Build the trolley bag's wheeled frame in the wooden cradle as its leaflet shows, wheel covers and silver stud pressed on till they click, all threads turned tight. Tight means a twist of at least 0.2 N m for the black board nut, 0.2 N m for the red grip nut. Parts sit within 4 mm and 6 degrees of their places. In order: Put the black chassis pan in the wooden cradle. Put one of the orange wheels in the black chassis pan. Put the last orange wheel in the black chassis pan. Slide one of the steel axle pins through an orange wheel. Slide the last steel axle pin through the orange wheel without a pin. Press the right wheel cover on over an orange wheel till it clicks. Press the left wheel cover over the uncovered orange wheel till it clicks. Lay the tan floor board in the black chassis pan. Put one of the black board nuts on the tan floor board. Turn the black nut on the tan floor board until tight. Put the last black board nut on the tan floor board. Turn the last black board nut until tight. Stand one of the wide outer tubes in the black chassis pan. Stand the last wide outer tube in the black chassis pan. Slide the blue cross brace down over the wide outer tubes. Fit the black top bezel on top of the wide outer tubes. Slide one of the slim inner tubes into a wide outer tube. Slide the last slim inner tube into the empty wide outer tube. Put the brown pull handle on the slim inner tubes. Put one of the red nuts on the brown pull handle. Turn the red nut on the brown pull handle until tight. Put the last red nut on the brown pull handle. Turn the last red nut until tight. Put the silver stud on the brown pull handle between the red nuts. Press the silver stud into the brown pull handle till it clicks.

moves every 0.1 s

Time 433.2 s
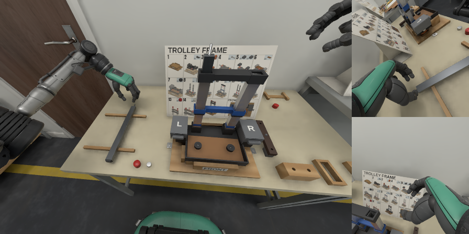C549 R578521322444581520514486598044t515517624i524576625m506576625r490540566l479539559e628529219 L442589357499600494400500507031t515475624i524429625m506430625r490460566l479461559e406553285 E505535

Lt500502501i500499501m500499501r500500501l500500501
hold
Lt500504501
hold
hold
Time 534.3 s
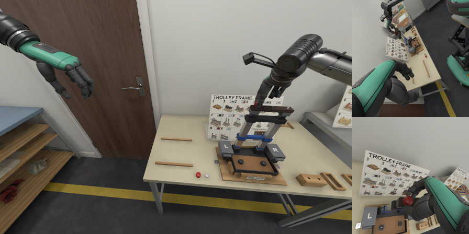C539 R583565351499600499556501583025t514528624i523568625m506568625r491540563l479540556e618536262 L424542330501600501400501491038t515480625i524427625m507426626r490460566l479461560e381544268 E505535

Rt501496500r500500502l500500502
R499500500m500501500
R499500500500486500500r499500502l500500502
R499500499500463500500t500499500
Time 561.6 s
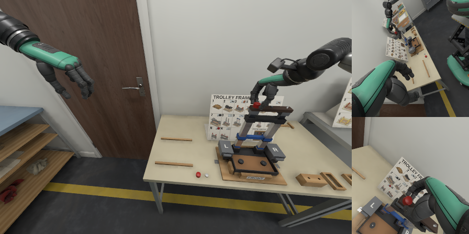C539 R583565351500600498483502598025t515528624i524568625m507566625r490540564l479539558e623533252 L424541330501600501400501491038t515480625i524427625m507426626r490460566l479461560e381544268 E505535

R500500501501442501500i500501500m500504500
R500500501500441501500t500499500r500500501l500500501
R500500501500440501500t500503500i500497500m500496500r500500502l500500502
R500499501500440501500t500504500i500496500e472498543
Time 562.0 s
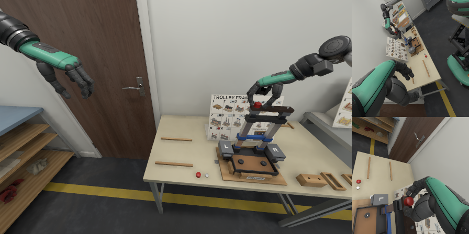C539 R584565351500600499417501555027t515527624i524568625m507569625r490540565l478539559e619535261 L424542330501600501400501491038t515480625i524427625m507426626r490460566l479461560e381544268 E505535

R499499500500454501500i500496500m500495500
R499499500500495500500t501500500i499500500m500499500
R500499499500535500500t501512497i499495499m499494498r500500498l501500499
R501499498500556500500t502521492i499491497m499490495r500500497l501500497
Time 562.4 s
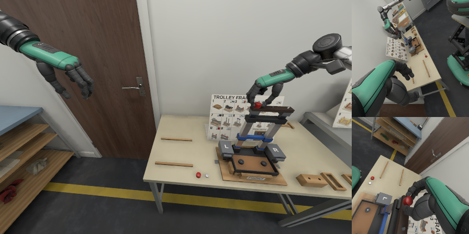C539 R583566351500600499409501541019t515530624i523565625m506564625r490540566l479539559e617535264 L424542330501600501400501491038t515480625i524427625m507426626r490460566l479461560e382544267 E505535

R500499497500560500500t503523491i499489496m499489495
R499499499500559500500t503521493i499489497m500489496r500500497l501500497e515491470
R498498501501558500500t503519494m500490496r500500497
R498498501501558500500t503518494i498490497m500491497r500500497l500500498
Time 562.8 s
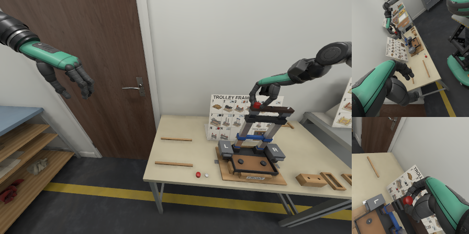C539 R584566351500600498466502594016t514533623i524564625m506563625r491540561l479539556e623533252 L424541330501600501400501491038t515480625i524427625m507426626r490460566l479461560e381544268 E505535

R498499500501558500500t502513496i498493498m500493498
R499499500501559500500t501505498i500498499m500498499r500500501l500500501
R499499501501556499500t500500499i501501500m500501500
R499499501500538499500t500499500i500501500m500501500
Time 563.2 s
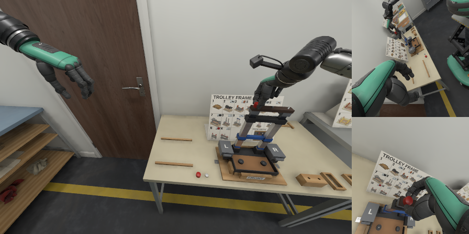C539 R583566351499600499543502590019t514531623i524565625m507564625r491540561l479539556e620530258 L424541330501600501400501491038t515480625i524427625m507426626r490460566l479461560e381544268 E505535

R499498501500517499500t500499500i500502500m500501500
Rt501499500i500503500m500502500
Rt501497500i500504500m500504499
Ri500502500
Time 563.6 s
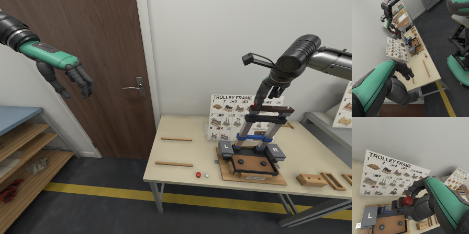C539 R583565351499600499556501583024t514529623i524568625m507567625r491540562l479539556e618530261 L424542330501600501400501491038t515480625i524427625m507426626r490460566l479461560e381544268 E505535

Rt500498500i500499500m500501500
Rt500498500i500499500m500501500r500500502l500500502
R500500500500495500500t500497501i500501501m500501501
R500500500500475500500r499500503e509501485
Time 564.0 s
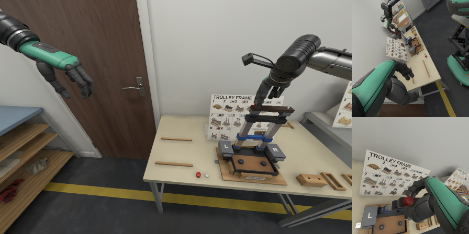C539 R583565351500600499554501584028t514526624i524568625m507569625r491540563l479539557e618530260 L425542330501600501400501491038t515480625i524427625m507426626r490460566l479461560e382544268 E505535

R501501499500454501500l500500502
R502500498500444501500
R502499499501442501500r500501501
R501498500501442501500
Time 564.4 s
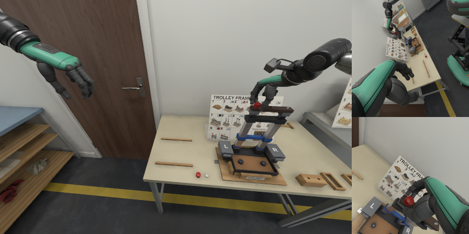C539 R583566351500600498488502599031t514524624i524570626m507570625r490540565l478539559e622533253 L424542330501600501400501491038t515480625i524427625m507426626r490460566l479461560e381544268 E505535

R500499501501443501500t501500500
R500500501501442501500e491503519
R500500501501441501500t500503500i500496500m500498500
R501499501501440501500t500505500i500493500m500495500
